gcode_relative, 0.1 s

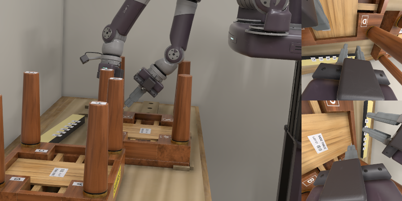R 480 99 998, 64 7 -77, 76 5 64, 0. L 554 161 1007, 6 27 -96, 15 95 28, 26. Base. Camera 329 1748 1391, 5 -97 -22, -100 -6 6

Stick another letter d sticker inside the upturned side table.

T1 G91 G1 X6.3 Y12.0 Z-1.6 A0.5 B-3.9 C0.3 S0.0
